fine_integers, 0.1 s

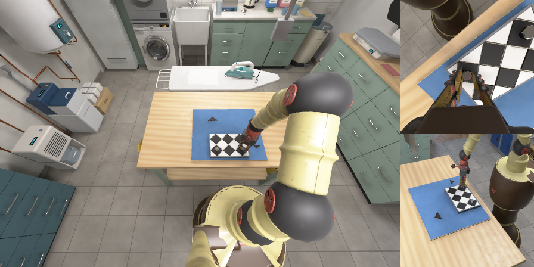R 446 -98 949, 0 0 -100, 56 83 0, 26. Base. Camera 45 190 1809, 51 0 -86, 0 -100 0
44624,-9834,94864,-9212,-30013,57,2572,0,0,0

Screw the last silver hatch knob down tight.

44532,-9803,94820,-15998,-27091,20,1686,2,-3,-1
